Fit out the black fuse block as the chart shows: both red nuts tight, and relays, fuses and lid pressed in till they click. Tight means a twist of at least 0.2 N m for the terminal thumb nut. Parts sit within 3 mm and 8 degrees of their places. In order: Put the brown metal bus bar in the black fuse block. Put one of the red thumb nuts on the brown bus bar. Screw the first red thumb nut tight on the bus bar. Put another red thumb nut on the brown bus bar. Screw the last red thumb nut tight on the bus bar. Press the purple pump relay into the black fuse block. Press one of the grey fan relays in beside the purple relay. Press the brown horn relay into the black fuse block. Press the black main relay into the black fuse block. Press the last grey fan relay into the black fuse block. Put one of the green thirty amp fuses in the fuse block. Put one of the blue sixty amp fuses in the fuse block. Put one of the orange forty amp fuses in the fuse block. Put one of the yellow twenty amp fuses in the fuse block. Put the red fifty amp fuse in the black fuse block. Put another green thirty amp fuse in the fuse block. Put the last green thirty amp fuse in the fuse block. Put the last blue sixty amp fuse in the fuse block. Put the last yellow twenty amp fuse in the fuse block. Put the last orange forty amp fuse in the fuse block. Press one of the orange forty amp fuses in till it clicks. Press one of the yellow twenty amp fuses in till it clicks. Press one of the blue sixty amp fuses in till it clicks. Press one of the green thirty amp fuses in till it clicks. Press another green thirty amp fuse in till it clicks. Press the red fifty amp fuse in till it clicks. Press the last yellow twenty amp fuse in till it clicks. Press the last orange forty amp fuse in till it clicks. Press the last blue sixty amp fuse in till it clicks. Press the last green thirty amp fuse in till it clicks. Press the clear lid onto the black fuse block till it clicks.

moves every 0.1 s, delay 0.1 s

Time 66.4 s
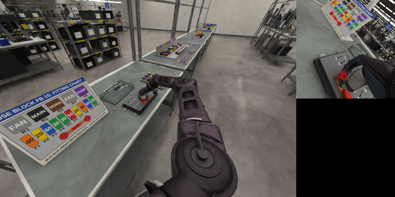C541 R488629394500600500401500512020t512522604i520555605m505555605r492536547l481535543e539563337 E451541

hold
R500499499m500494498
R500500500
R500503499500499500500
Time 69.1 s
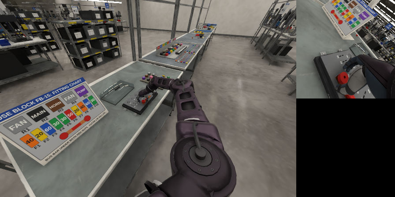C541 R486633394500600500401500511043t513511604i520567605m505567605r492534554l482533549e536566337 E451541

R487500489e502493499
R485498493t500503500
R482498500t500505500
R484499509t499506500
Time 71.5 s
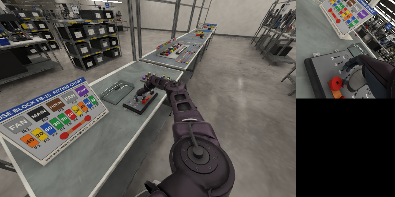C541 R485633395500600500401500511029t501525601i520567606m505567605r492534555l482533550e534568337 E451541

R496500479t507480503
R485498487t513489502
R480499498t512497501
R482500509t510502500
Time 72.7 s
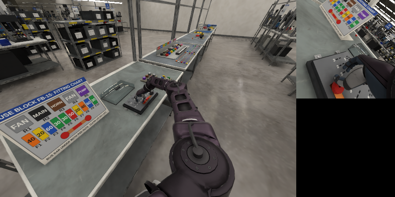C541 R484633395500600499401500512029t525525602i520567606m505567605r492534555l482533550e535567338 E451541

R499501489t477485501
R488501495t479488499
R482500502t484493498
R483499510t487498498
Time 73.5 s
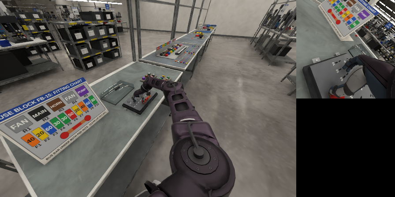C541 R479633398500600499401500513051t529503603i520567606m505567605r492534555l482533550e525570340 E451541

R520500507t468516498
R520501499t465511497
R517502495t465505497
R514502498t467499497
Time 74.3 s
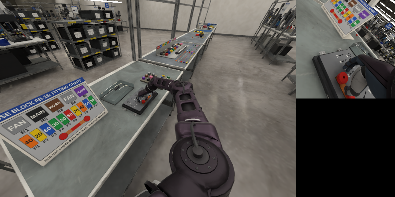C541 R487633394500600500401500511037t495517601i520567606m505567605r492534555l482533550e536568337 E451541

Rt517495503
Rt510498501
hold
R498499498
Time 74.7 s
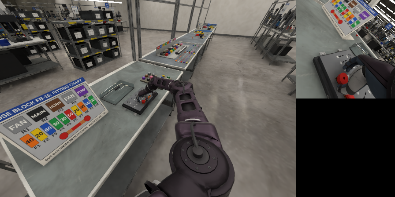C541 R487633394500600500401500511042t512512604i520567606m505567605r492534555l482533550e536568337 E451541

R496499498
R494499495
R491499490
R487499490
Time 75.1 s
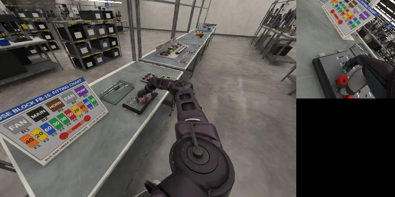C541 R485633392500600500401500511046t511508604i520567606m505567605r492534555l482533550e537567337 E451541

R482499495t502504500
R482499503t502507500
R485499511t499510500
R493499516t495511500
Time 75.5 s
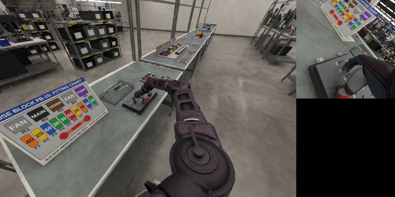C541 R478633394500600500401500511047t522507604i520567606m505567605r492534555l482533550e531568339 E451541

R502500517t491510500
R512501512t489504500
R518501502t490499500
R519500493t493494500
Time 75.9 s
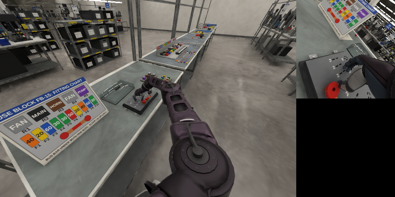C541 R482633398500600500401500511030t511524603i520567606m505567605r492534555l482533550e527570338 E451541

R516499485t497490501e531490498
R508499481t502488501
R498499480t508489501
R488499485t512494501
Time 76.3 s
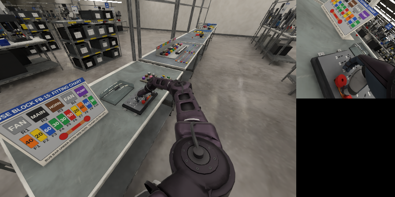C541 R484633392500600500401500511045t503509603i520567606m505567605r492534555l482533550e536567337 E451541

R481499494t512499501
R481499504t509504501
R485499512t505508500
R493500515t499511500
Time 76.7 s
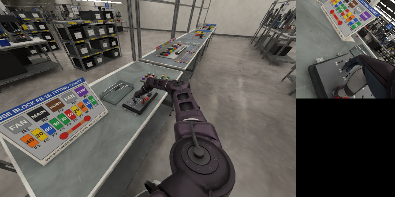C541 R478633394500600500401500511051t522503604i520567606m505567605r492534555l482533550e530568338 E451541

R503500516t496512500
R511500512t490512501
R517500505t486506501
R520501496t485497501
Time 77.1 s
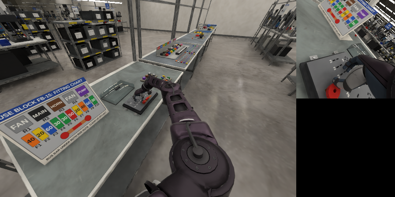C541 R481633398500600500401500512029t524525603i520567606m505567605r492534555l482533550e527570338 E451541

R519501488t486490502
R512501484t484482502
R504501483t488474504
R497502488t490468504
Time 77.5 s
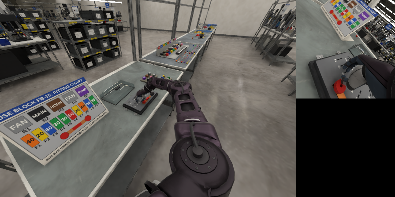C541 R483633393500600500401500511020t508534600i520567606m505567605r492534555l482533550e537567337 E451541

R491502496t496465503
R490502504t500464501
R493502511t503467499
R500503515t503471498
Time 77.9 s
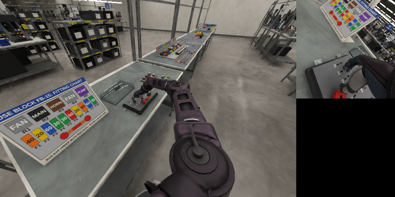C541 R477632394500600500401500511041t509513604i520567606m505567605r492534555l482533550e531569339 E451541

R510503515t501476497
R519503511t498479497
R525503503t495479497
R525503493t500480497e526494499
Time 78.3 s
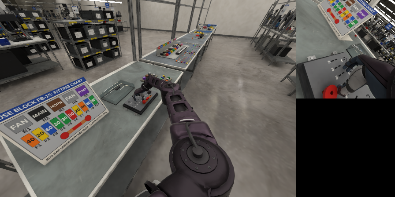C541 R483633398501600500401501511054t508500603i520567606m505567605r492534555l482533550e527570338 E451541

R516500485t503496499
R504498482t502514502
R493498483t502518503
R487499489t501515502
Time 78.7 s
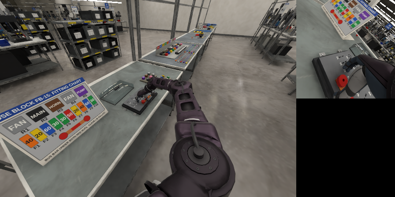C541 R484633392500600500401500511051t512503604i520567606m505567605r492534555l482533550e537567337 E451541

R484500496t501509500
R484499505t500506500
R486499512t499509500
R493500516t495510500
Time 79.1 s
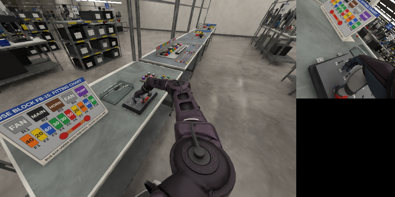C541 R478633394500600499401500511048t522506604i520567606m505567605r492534555l482533550e530568339 E451541

R502500517t491510500
R512501512
R519501503t488499499
R520500494t491495500
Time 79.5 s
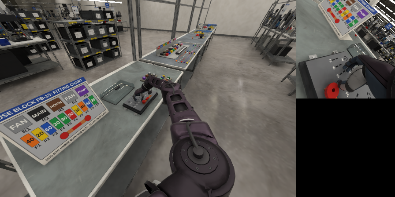C541 R482633398500600500401500511030t512524603i520567606m505567605r492534555l482533550e527570338 E451541

R517500486t494489500
R513500485t499484502
R510501490t505481503
R509501494t508477504
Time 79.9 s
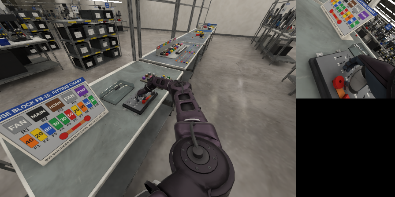C541 R485632394500600500401500511027t499527600i520567606m505567605r492534555l482533550e536568336 E451541

Rt512475504
Rt516475503
Rt511494500
Rt504506500
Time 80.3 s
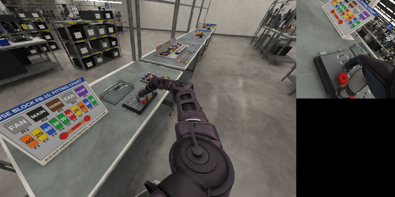C541 R487633394500600500401500511052t513502604i520567606m505567605r492534555l482533550e536568337 E451541

Rt500510500
hold
R499499499
R498499499
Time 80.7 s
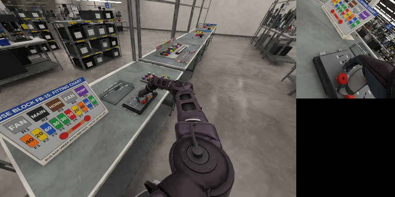C541 R487633394500600500401500511043t513511604i520567606m505567605r492534555l482533550e536568337 E451541

hold
hold
hold
R504499498t500499500i500495499m500495500
R506500497
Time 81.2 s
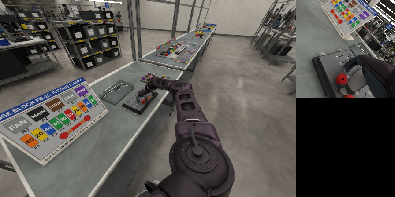C541 R486633394500600500401500511043t513511604i520567606m505567605r492534555l482533550e536568337 E451541

R505500497i500494500
Ri500496500m500495500
Ri500496500
R499500499500503500500i500495500m500496500
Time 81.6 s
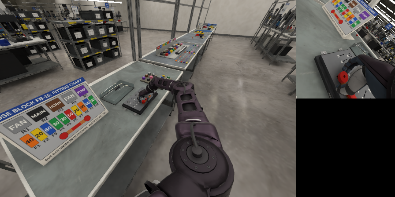C541 R488633394500600500401500511037t513511604i520560605m505560605r492534555l482533550e537568337 E451541

R500500499500515500500m500495500
R501499499500527499500i500496500e521486496
R501499498501533500500i500495500m500496500
R499499498501534500500i499500500m500495500
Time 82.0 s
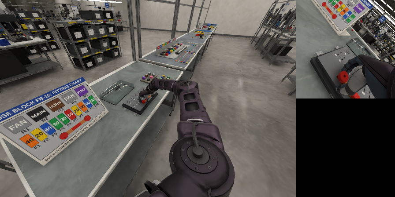C541 R488634394501600500407501537032t513511604i520556605m505555605r492534555l482533550e544564335 E451541

R499499498500532500500t500505500i499499500m500499500
R500499498500530501500t500515498i499495498m500494497r500500499l500500499
R500499498500530501500t501525495i499489497m500490495r500500497l501500498
R500499498500532500500t502529491i498486495m499486493
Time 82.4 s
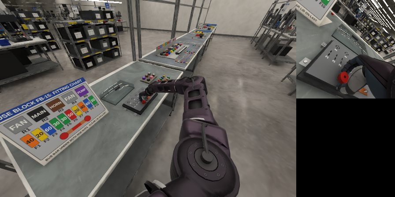C541 R488634394500600500433500575023t513519604i519553605m505555605r492534555l482533549e547559335 E451541

R501499499500533500500m499486493l501501498
R501498499501535500500t505525491i498485495m499481492r500500498l501500498
R502498500501536500500r500500498
R503498500500536500500r500500498l500500498
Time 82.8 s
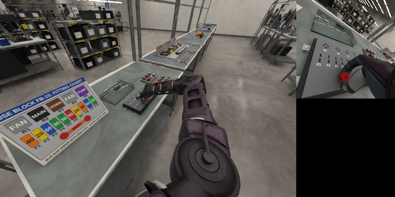C541 R488634394500600500476500597017t509522603i520550604m505555605r492534552l483533547e543560336 E451541

R503498498500536499500t509526490i497488495r500500498l500500498
R503499498500536499500
R502499497500529499500t509526490m498480491r500500498l500501498e477502505
R502498496500515499500
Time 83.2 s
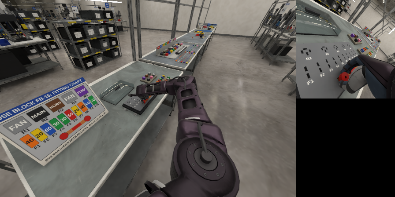C541 R488634394500600500525500597017t510522603i520550605m506555606r492534550l483533545e535561338 E451541

hold
Ri498486494m503482491r499501499l500501499
R502499496499501500500
Rt504525490i498484493
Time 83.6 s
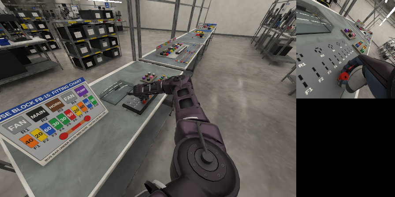C541 R488633394500600501532499595017t514522604i520551605m503553606r492534548l482534543e534561338 E451541

hold
Rt501513496i498492497m498491496
Rt499500500i499500500m499500500
Rt500498500i499503500m499502500
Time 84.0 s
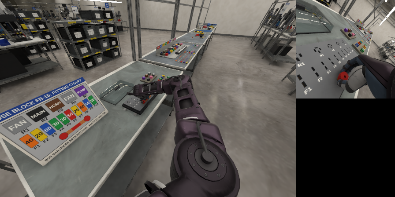C541 R488633394500600500532500595019t514522604i521552605m505555606r491535548l482535543e534561338 E451541

R500498497t500496500i499504500m500503500
Rt500494500i500508500m500507499r500500502l500500501
Rt499496501i499508500l501498502
Rt499499501i499507500m500504499r500499505l500499504
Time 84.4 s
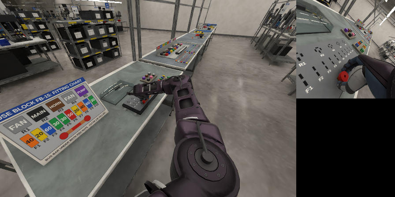C541 R488633394500600500532500595031t514517604i520560606m505561606r491534549l482534544e534561338 E451541

R500500499i499502500m500501500r500499503l500499503
R500500499500492500500i500499500m500499500r500500502
R500500499500477500500r500500502l500500501
R501500499500467500500m500499500l500500501
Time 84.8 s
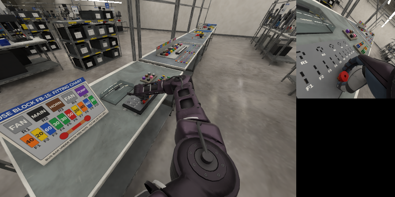C541 R488633394500600500518500598031t513517605i520561606m505561605r491534552l482533547e537561338 E451541

R501499498500463500500l500500501
R500499498500463500500r500500502l500500501
R499500498500463500500l501500501e514495496
R499500499500471500500l501500501
